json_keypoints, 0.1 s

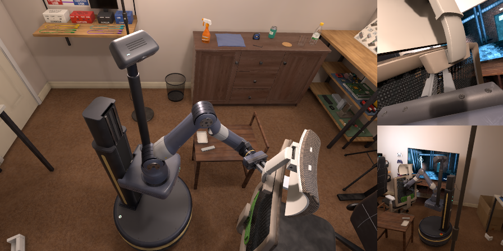R 619 33 957, 63 -75 22, -77 -64 0, 15. Base. Camera 369 -525 1783, -16 65 -74, 96 27 4
{"arm": {"points": [543.8, 123.3, 930.6, 632.2, 44.6, 957.0, 605.3, 22.1, 956.8]}, "base": [0.0, 0.0, 0.000]}

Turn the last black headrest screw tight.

{"arm": {"points": [543.9, 122.3, 932.5, 632.8, 44.0, 958.3, 606.0, 21.3, 958.1]}, "base": [0.0, 0.1, 0.000]}
